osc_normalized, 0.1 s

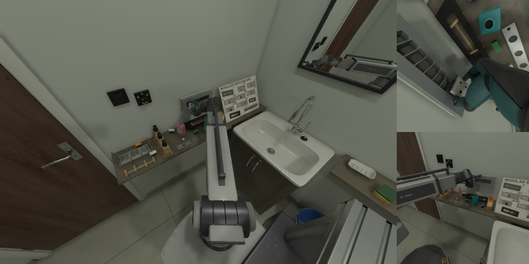R 682 -340 206, 99 14 0, 1 -1 -100, 19, tips 15 18 122, 15 72 123, 7 33 70, -8 29 64, -17 31 56. Base. Camera 17 120 770, 55 -43 -72, -62 -79 0

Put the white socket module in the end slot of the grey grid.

[0.005, 0.008, 0.000, 0.000, -0.001, -0.035, 0.90, 0.000, 0.000, 0.000, 0.000, 0.000, 0.000, 0.000, 0.000, 0.000, 0.000, 0.000, 0.000, 0.000, 0.000, 0.000, 0.000, 0.000, 0.000]
